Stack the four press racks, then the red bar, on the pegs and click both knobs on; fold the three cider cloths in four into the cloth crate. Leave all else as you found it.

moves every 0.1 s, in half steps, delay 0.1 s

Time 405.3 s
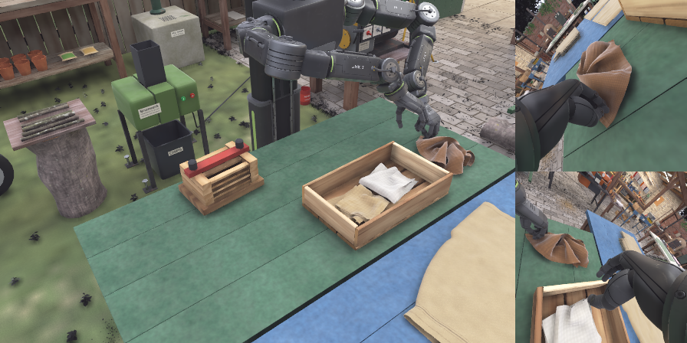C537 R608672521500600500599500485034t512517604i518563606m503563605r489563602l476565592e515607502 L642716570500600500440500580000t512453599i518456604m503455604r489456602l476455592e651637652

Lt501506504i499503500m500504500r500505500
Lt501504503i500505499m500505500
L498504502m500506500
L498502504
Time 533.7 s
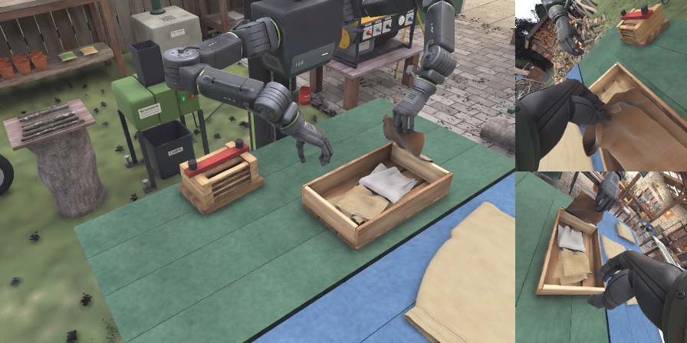C537 R530661469500600500600500503034t512516605i518562605m504563605r490563602l477565592e448613510 L596665504500600500582500557000t513468606i519456606m505458607r489461603l476461592e629595584

hold
L496500500500500498500
L488504493e493512488
L481508487502500496500e489522479
L477510481e485526475
L475510479502500496500e481528471
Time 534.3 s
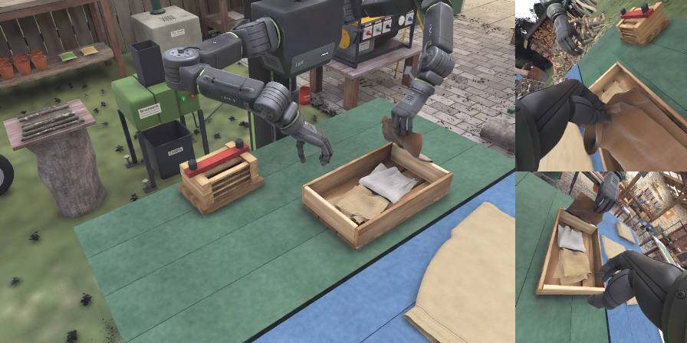C537 R530661469500600500600500503034t512516605i518562605m504563605r490563602l477565592e448613510 L594666503501600501582499557000t513468606i519456606m505458607r489461603l476461592e627597581

L475510479502500496500e479526473
L475512483502500496500
L475512483502500496500
L475512483
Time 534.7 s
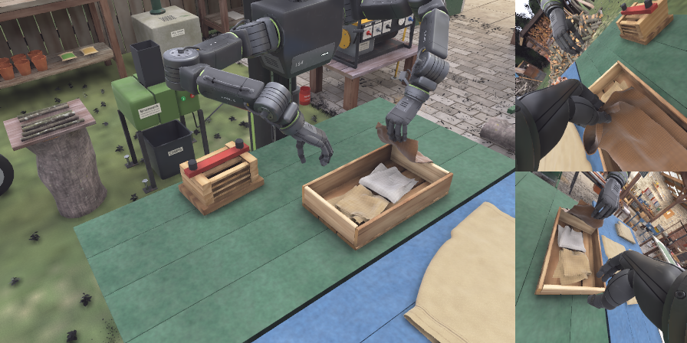C537 R530661469500600500600500503034t512516605i518562605m504563605r490563602l477565592e448613510 L589668499503600502582496556000t513468606i519456606m505458607r489461603l476461592e624600577

L475512483500500496500
L477512485
L477512485500498496500
L479514485
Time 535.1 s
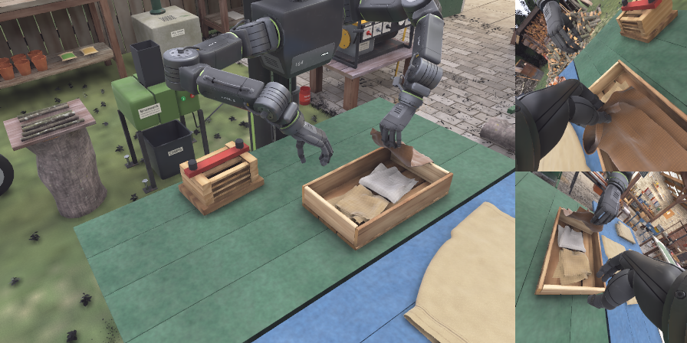C537 R530661469500600500600500503034t512516605i518562605m504563605r490563602l477565592e448613510 L585671495505600503582494556000t513468606i519456606m505458607r489461603l476461592e619602573

L479514487502500498500
L481512489502500498500e481526483
L482510491e485526485
L488508493500500498500e488522489
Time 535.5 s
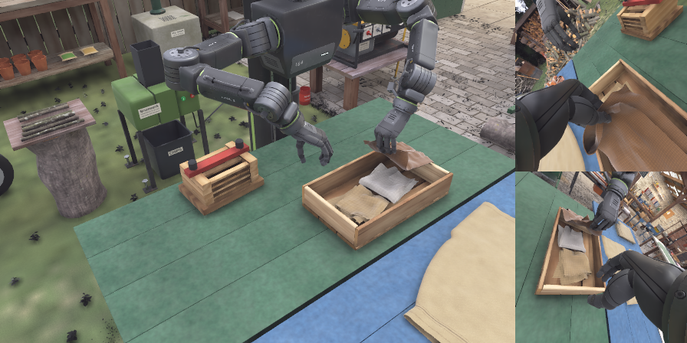C537 R530661469500600500600500503034t512516605i518562605m504563605r490563602l477565592e448613510 L581673492507600505582492557000t513468606i519456606m505458607r489461603l476461592e616605570

L492506496e490518492
Le494514494
L498500502
hold
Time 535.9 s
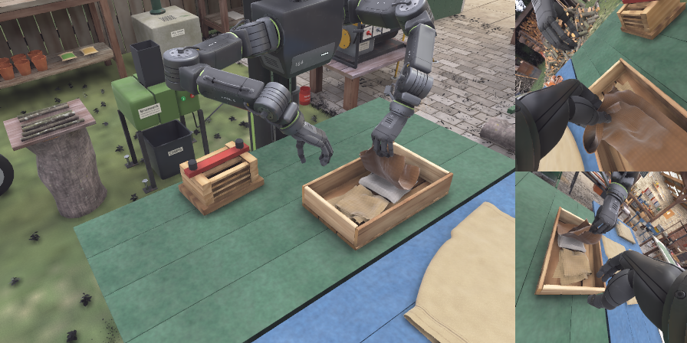C537 R530661469500600500600500503034t512516605i518562605m504563605r490563602l477565592e448613510 L580674491507600505582491557000t513468606i519456606m505458607r489461603l476461592e615607569

hold
hold
hold
L502498504
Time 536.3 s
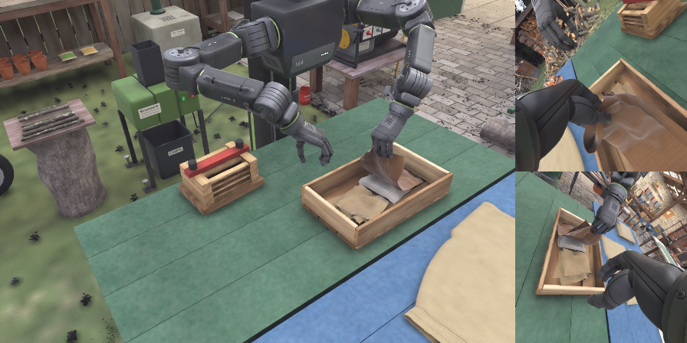C537 R530661469500600500600500503034t512516605i518562605m504563605r490563602l477565592e448613510 L580675491507600504582492557000t513468606i519456606m505458607r489461603l476461592e615607569

hold
hold
hold
L496514500e496522496
L494528498500500502500e494538492
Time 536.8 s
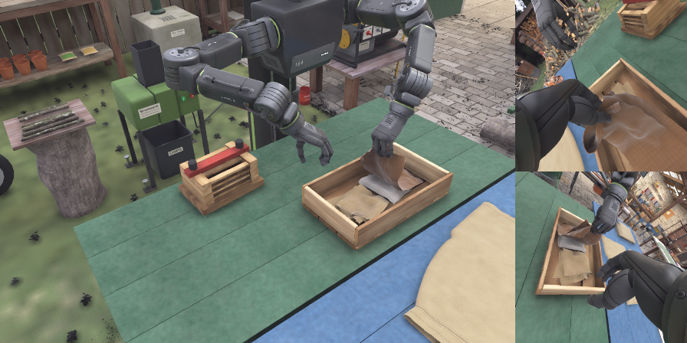C537 R530661469500600500600500503034t512516605i518562605m504563605r490563602l477565592e448613510 L580675491507600504582492557000t513468606i519456606m505458607r489461603l476461592e615608569

L496534500498500506500e504542500
L508528508494500508500e520532509
L529518525491500512500e547520530
L548510542489500514500e566514543
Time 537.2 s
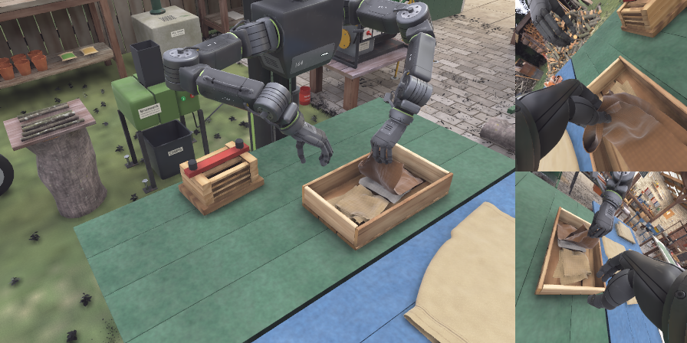C537 R530661468500600500600500503034t512516605i518562605m504563605r490563602l477565592e448613510 L581680492503600502582496557000t513468606i519456606m505458607r489461603l476461592e618613571

L560506551489500516500e575518556
L562508553489500514500
L558516549491500514500
L552522543493500512500
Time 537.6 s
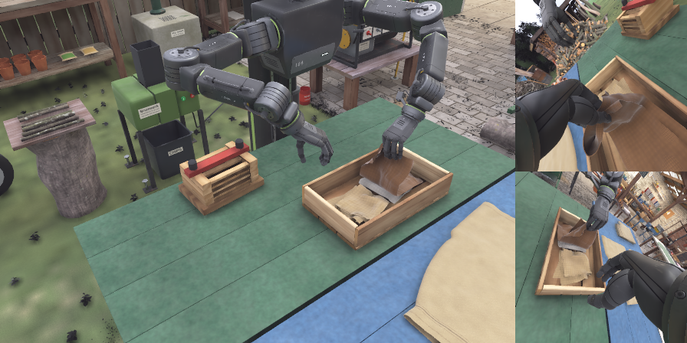C537 R530661469500600500600500503034t512516605i518562605m504563605r490563602l477565592e448613510 L591682500495600495582507557000t513468606i519456606m505458607r489461603l476461592e631616581

L544528538493500512500
L537530532494500510500
L529526525
L521520519498500504500
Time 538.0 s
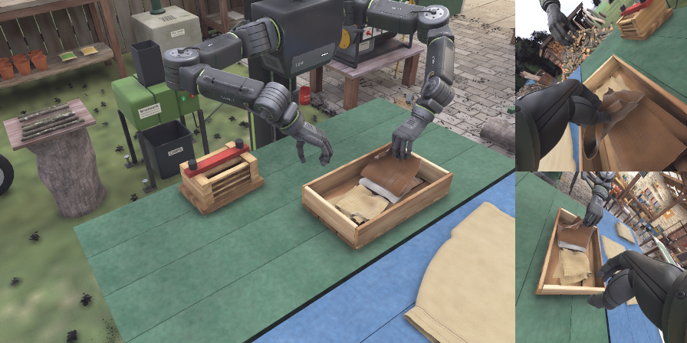C537 R530661469500600500600500503034t512516605i518562605m504563605r490563602l477565592e448613510 L597687505489599492581514556000t513468606i519456606m505458607r489461603l476461592e637622588

L511512513
L506504506498500502500
L502500504
hold
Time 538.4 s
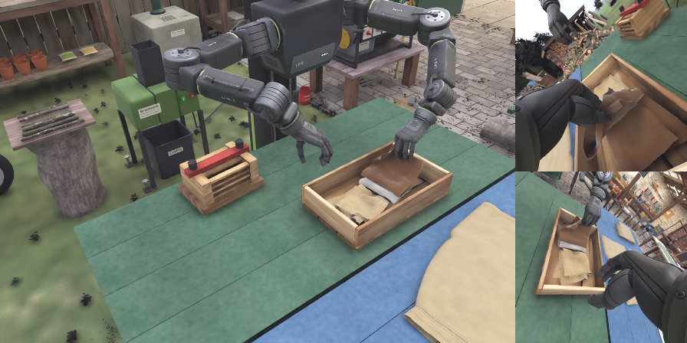C537 R530661469500600500600500503034t512516605i518562605m504563605r490563602l477565592e448613510 L599689506487599491581516556000t513468606i519456606m505458607r489461603l476461592e639623589

hold
L502500504498502506500
L504504508493502512500
L508506510487502519500
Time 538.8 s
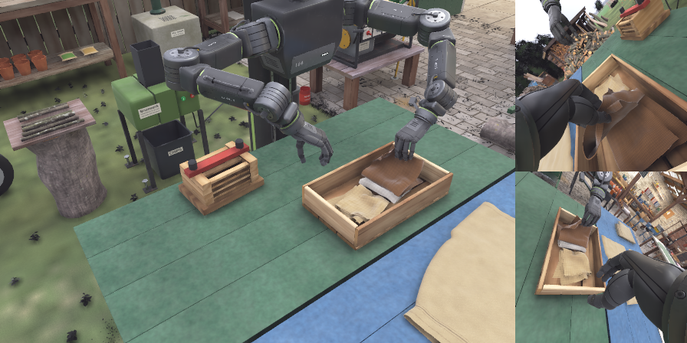C537 R530661469500600500600500503034t512516605i518562605m504563605r490563602l477565592e448613510 L599689506484598489581519555000t513468606i519456606m505458607r489461603l476461592e639625590

L511508515483502525500
L513510515481504529500
L515510515480504531500
L513512515480504531500
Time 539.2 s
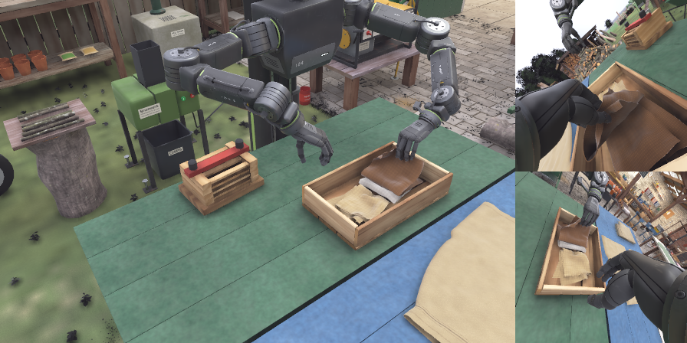C537 R530661469500600500600500503034t512516605i518562605m504563605r490563602l477565592e448613510 L600690508469593480578537551000t513468606i519456606m505458607r489461603l476461592e641636596

L513512515480502531500
L511510515481502527500
L509508512483502525500
L508506510487502519500
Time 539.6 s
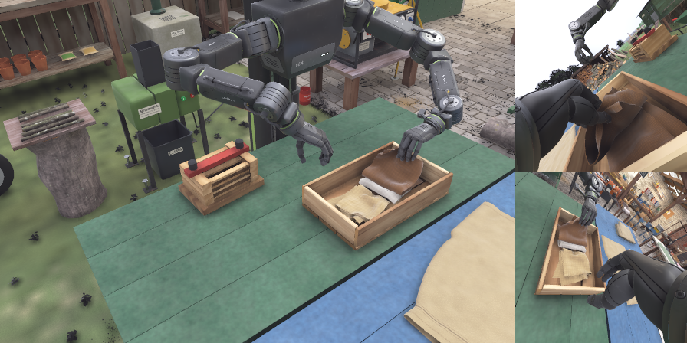C537 R530661469500600500600500503034t512516605i518562605m504563605r490563602l477565592e448613510 L602692509453583471571555544000t513468606i519456606m505458607r489461603l476461592e640646601

L506506508489502514500
L504502506494502508500
hold
L500498504500500502500
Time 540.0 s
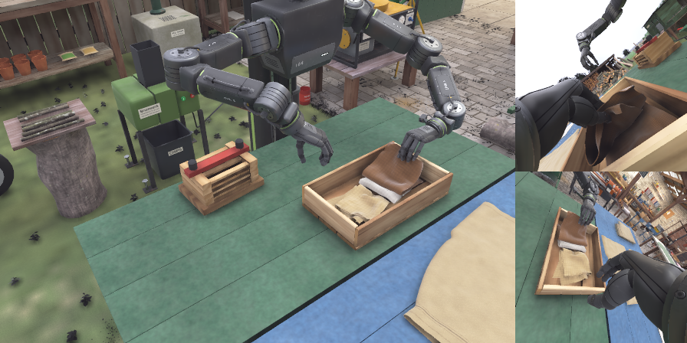C537 R530661469500600500600500503034t512516605i518562605m504563605r490563602l477565592e448613510 L603693510448579468567561541000t513468606i519456606m505458607r489461603l476461592e639649602

hold
hold
hold
hold
